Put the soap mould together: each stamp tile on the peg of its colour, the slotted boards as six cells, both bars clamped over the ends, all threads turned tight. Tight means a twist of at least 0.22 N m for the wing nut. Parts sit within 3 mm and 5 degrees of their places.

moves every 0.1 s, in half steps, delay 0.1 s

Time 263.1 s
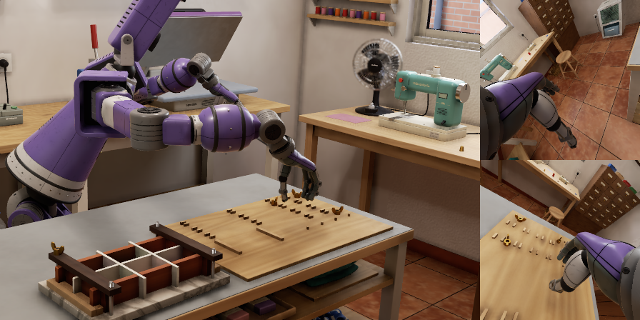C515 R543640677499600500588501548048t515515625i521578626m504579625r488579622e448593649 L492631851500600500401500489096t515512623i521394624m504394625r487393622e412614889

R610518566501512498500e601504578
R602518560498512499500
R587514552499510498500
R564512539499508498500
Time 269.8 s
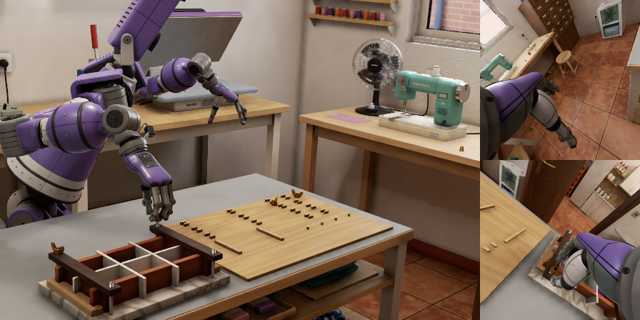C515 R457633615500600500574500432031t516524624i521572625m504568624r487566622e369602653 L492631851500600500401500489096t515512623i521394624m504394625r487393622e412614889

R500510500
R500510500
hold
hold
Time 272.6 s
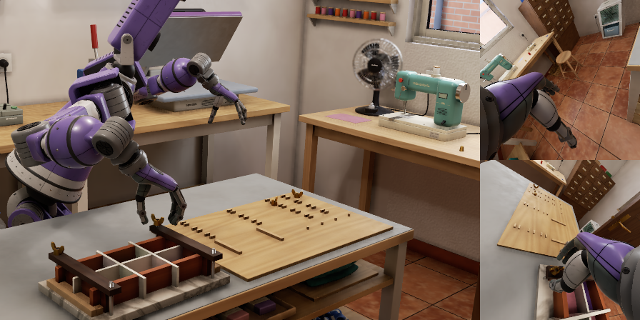C515 R458636615500600500591500542046t515516624i522578626m504577625r487578622e380605647 L492631851500600500401500489096t515512623i521394624m504394625r487393622e412614889

R505500504500458500500e539494486
hold
hold
R499500504
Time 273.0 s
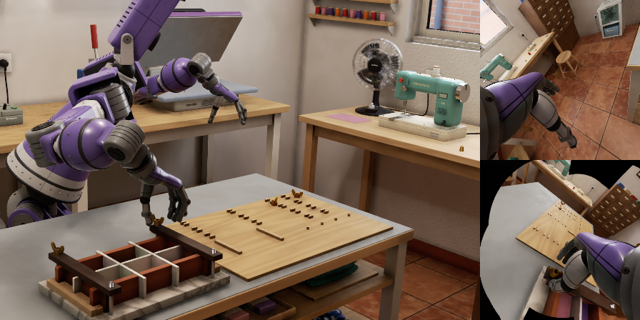C515 R459636616500600500575499566046t515516624i522578626m504577625r487578622e390604644 L492631851500600500401500489096t515512623i521394624m504394625r487393622e412614889

R497502518
R493502531
R496502536
R505500533
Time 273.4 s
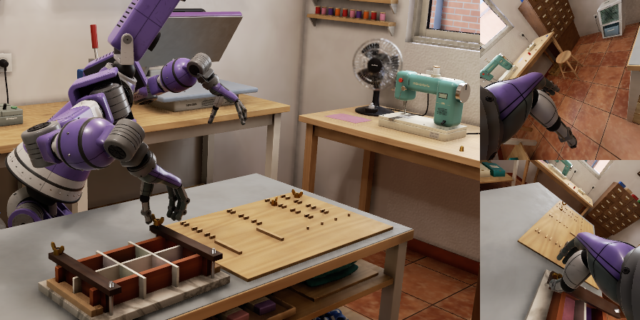C515 R458637620500600500575500566046t515516624i522578626m504577625r487578622e387604645 L492631851500600500401500489096t515512623i521394624m504394625r487393622e412614889

R516500525
R526500520
R530500511500500500500t501504500
R533500501t501505500
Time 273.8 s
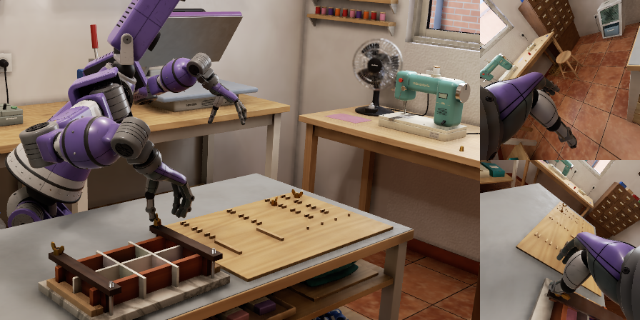C515 R462637625500600500575500566050t515512624i522578626m504577625r487578622e386605645 L492631851500600500401500489096t515512623i521394624m504394625r487393622e412614889

R530500490t500507500
R526500482t499507500
R518500474t497506500
R509500467t496504500
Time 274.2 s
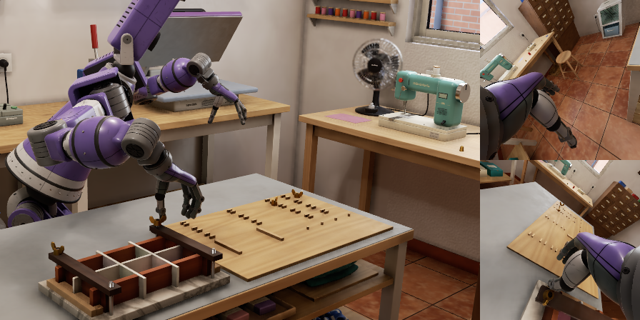C515 R467636623500600500575500566045t519518624i522578626m504577625r487578622e391603643 L492631851500600500401500489096t515512623i521394624m504394625r487393622e412614889

R495502465t495501500
R484502468t495498500
R475502476t495496500e498508501
R471502486t497494500
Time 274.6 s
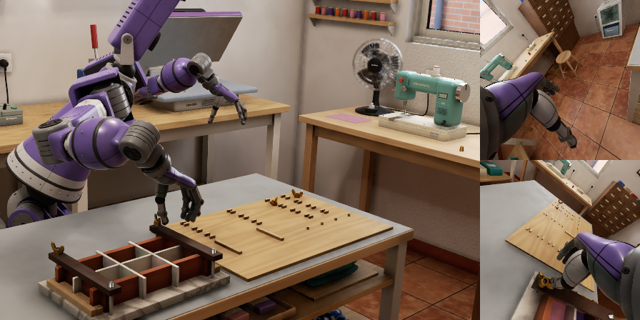C515 R466636617500600500575500566039t514523624i522578626m504577625r487578622e394602642 L492631851500600500401500489096t515512623i521394624m504394625r487393622e412614889

R468502497t499493500
R469500508t501492501
R474500518t502493501
R480500526t503495501
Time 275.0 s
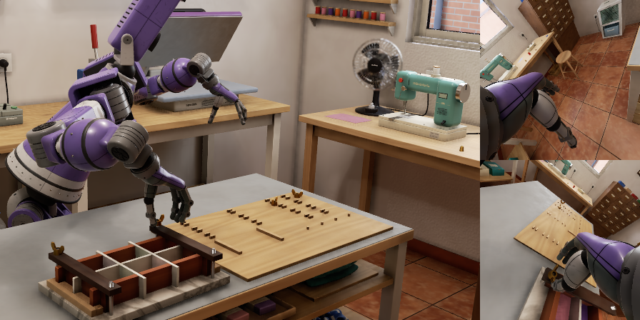C515 R460637617500600500575500566046t511516624i522578626m504577625r487578622e391604643 L492631851500600500401500489096t515512623i521394624m504394625r487393622e412614889

R491500531t504497500
R501500532t505500500
R513500529t505503500
R523500523t505505500
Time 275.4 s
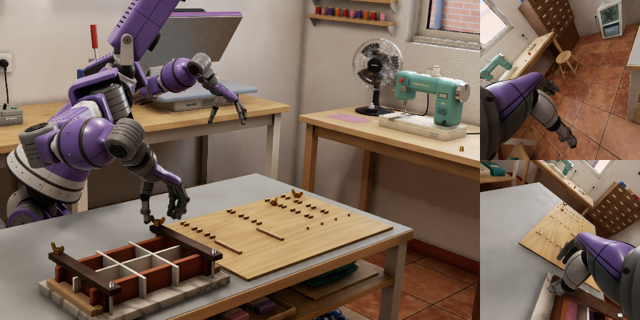C515 R459637623500600500575500566052t513510625i522578626m504577625r487578622e386605645 L492631851500600500401500489096t515512623i521394624m504394625r487393622e412614889

R529500514t503506500
R532500505t502508499
R531498494t500509499
R527500485t499509499
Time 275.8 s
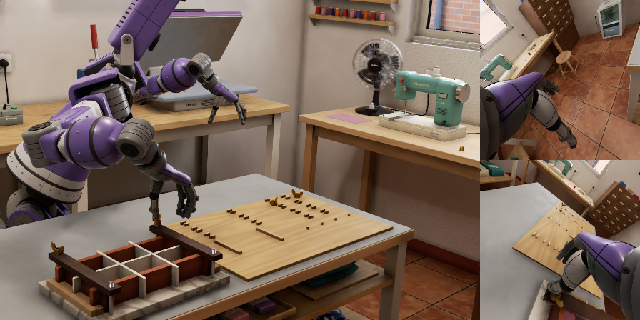C515 R464637625500600500575500566050t518512625i522578626m504577625r487578622e388604644 L492631851500600500401500489096t515512623i521394624m504394625r487393622e412614889

R521500477t497507499
R513500470t496505500
R501502467t494502500
R490502468t493499500
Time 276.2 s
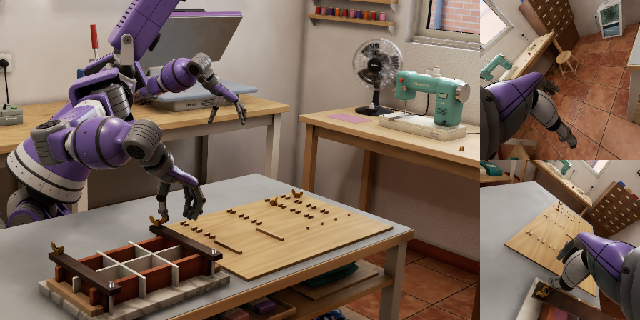C515 R468637621500600500575500566040t519522624i522578626m504577625r487578622e393602643 L492631851500600500401500489096t515512623i521394624m504394625r487393622e412614889

R480502474t494496500
R472502480t495494500e493506502
R467502491t497492501e484512506
R466502501t499492501
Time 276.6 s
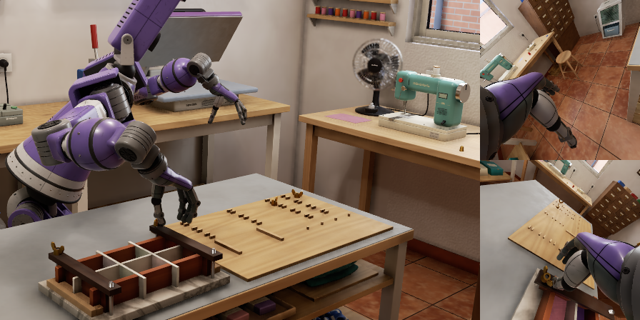C515 R464637616500600500575500566040t512522623i522578626m504577625r487578622e394602643 L492631851500600500401500489096t515512623i521394624m504394625r487393622e412614889

R473500515t502493501
R477500523t504495501
R488500528t505496501
R496500530t506498500
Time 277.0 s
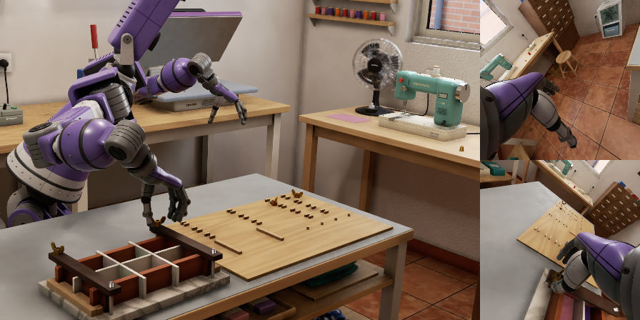C515 R459637619500600500575500566049t511514624i522578626m504577625r487578622e388604644 L492631851500600500401500489096t515512623i521394624m504394625r487393622e412614889

R508500531t506501500
R517500528t505503500
R526500520t503505500
R530498511t502507500
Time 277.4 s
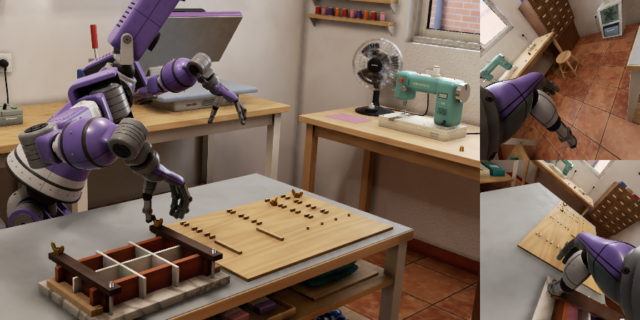C515 R460637624500600500575500566052t517510625i522578626m504577625r487578622e385605645 L492631851500600500401500489096t515512623i521394624m504394625r487393622e412614889

R534498499t500508499
R530500488t499509499
R524500480t497508499
R516500473t496506499
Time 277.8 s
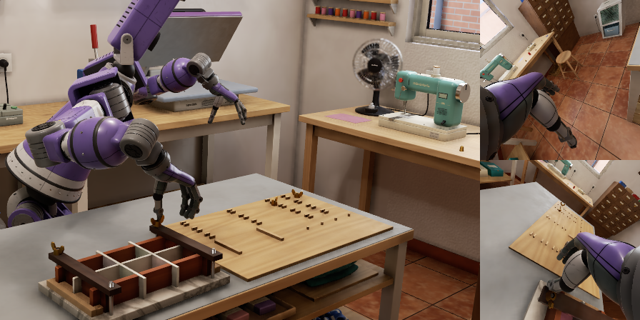C515 R466637624500600500575500566047t520516624i522578626m504577625r487578622e390604644 L492631851500600500401500489096t515512623i521394624m504394625r487393622e412614889

R507500469t495504500
R497502466t494501500
R484502468t494498500
R475502476t494495501e498508501
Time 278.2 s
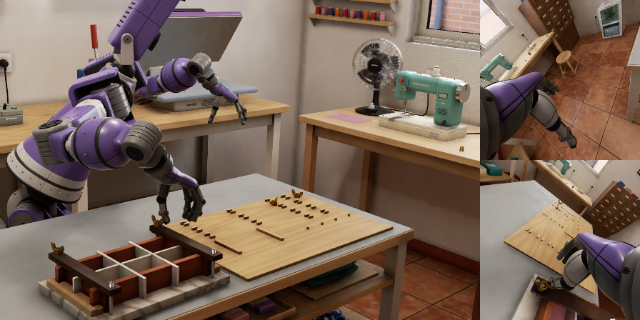C515 R467637618500600500575500566039t516524624i522578626m504577625r487578622e394602642 L492631851500600500401500489096t515512623i521394624m504394625r487393622e412614889

R468502487t496493501
R468502497t498492501
R470502510t501493500
R474500520t503494500
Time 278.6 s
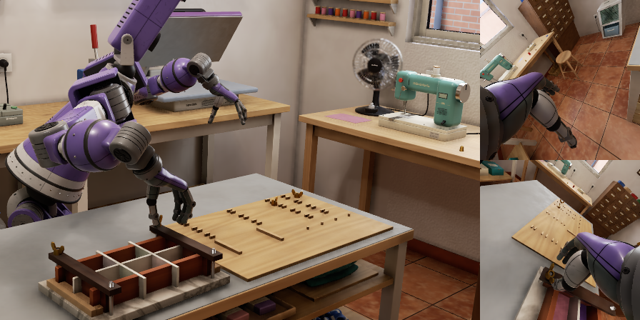C515 R461637616500600500575500566044t510518624i522578626m504577625r487578622e392604643 L492631851500600500401500489096t515512623i521394624m504394625r487393622e412614889

R482500526t504495500
R491500531t505497501
R504500530t506500501
R513500529
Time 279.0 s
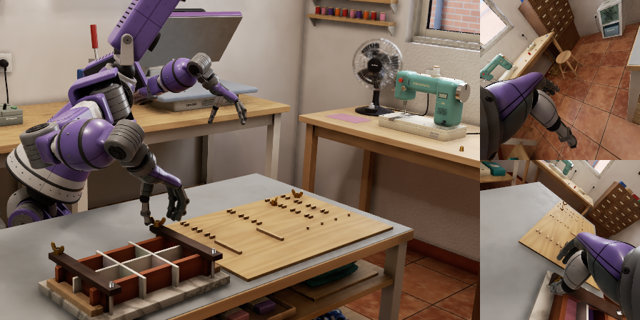C515 R458637621500600500575500566052t512511624i522578626m504577625r487578622e386605645 L492631851500600500401500489096t515512623i521394624m504394625r487393622e412614889

R523500523t505505500
R529500514t503507500
R532498503t502508500
R531500494t500509499
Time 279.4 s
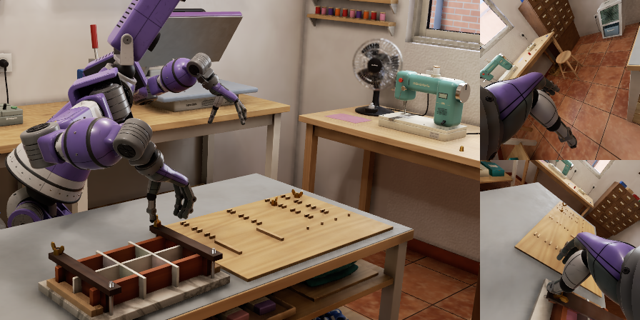C515 R463637625500600500575500566052t518511625i522578626m504577625r487578622e387605645 L492631851500600500401500489096t515512623i521394624m504394625r487393622e412614889

R527500485t499509499
R522500475t497508499
R511500470t495505499
R501502467t494502500
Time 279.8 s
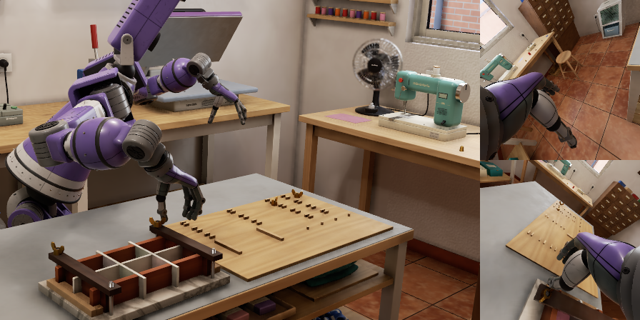C515 R468637622500600500575500566042t520520624i522578626m504577625r487578622e392603643 L492631851500600500401500489096t515512623i521394624m504394625r487393622e412614889

R488502470t494498500
R478502473t494496500
R472502482t495494500e491508504
R469502493t497492501e484514506
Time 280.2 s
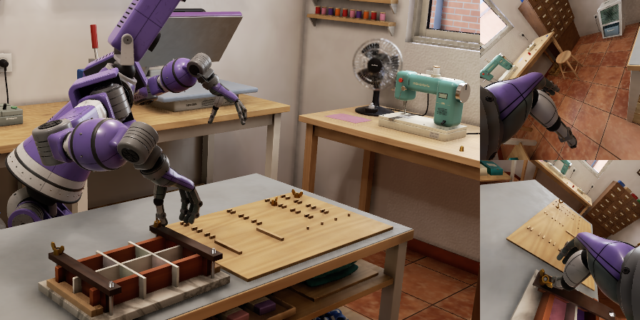C515 R465637616500600500575500566039t513523623i522578626m504577625r487578622e394602642 L492631851500600500401500489096t515512623i521394624m504394625r487393622e412614889

R467500505t500492501e475510508
R471500515t502493501e473510509
R479500523t503495501e473506509
R488500528t505496500e474506509
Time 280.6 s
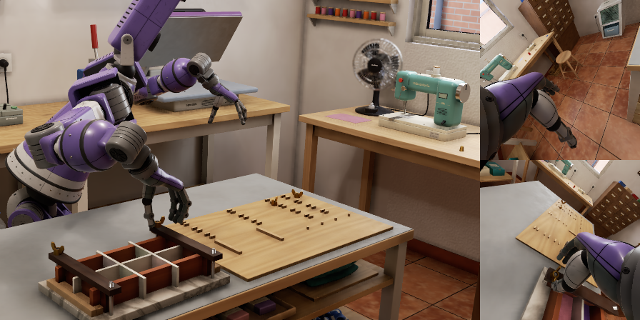C515 R459637618500600500575500566047t510516624i522578626m504577625r487578622e390604644 L492631851500600500401500489096t515512623i521394624m504394625r487393622e412614889

R500500529e483508508
R509496527t506501500e493502502
R511480520t505504500e502498499
R506464508t504506500
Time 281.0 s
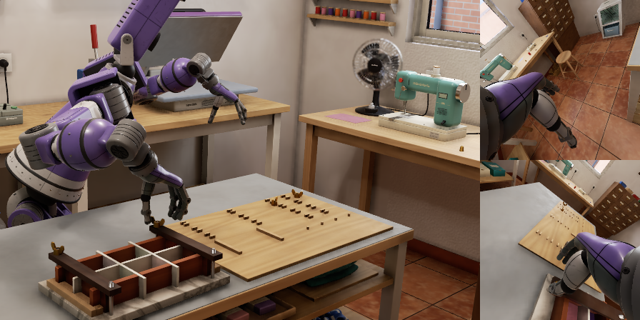C515 R459637623500600500575500566053t514509624i522578626m504577625r487578622e386606645 L492631851500600500401500489096t515512623i521394624m504394625r487393622e412614889

R503470503t503508500
R502488501t500508500
Rt498503500
Rt497500500
